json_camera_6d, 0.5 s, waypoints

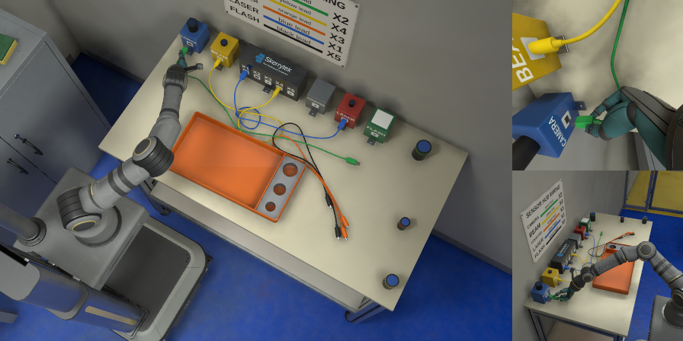R -250 -387 1830, -8 -89 46, -2 46 89, 4, tips 11 26 105, 15 48 106, 6 38 53. Base. Camera 1619, -3 -34 -94
{"arm": {"position": [-0.250, -0.387, 1.830], "rotation": [0.997, -0.058, 0.052, -0.020, 0.458, 0.889], "gripper": 0.004, "thumb": [0.011, 0.026, 0.105], "index": [0.015, 0.048, 0.106], "middle": [0.006, 0.038, 0.053]}, "base": [0.000, 0.000, 0.000]}

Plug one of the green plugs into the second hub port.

{"arm": {"position": [-0.247, -0.390, 1.830], "rotation": [0.984, 0.007, 0.178, -0.160, 0.472, 0.867], "gripper": 0.000, "thumb": [0.014, 0.041, 0.100], "index": [0.015, 0.034, 0.101], "middle": [0.006, 0.038, 0.053]}, "base": [0.000, 0.000, 0.000]}
